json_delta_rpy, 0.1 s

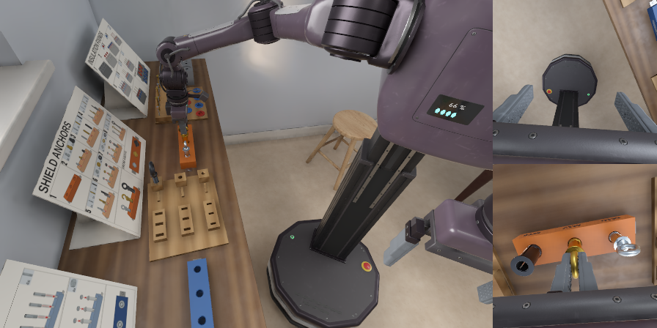R 3 -691 99, 1 0 -100, 88 48 1, 8. L 375 -19 385, 0 0 -100, 0 -100 0, 110. Base. Camera 593 -226 730, -63 -22 -75, -39 92 5

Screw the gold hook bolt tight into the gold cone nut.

{"right": {"grip": 0.42}}
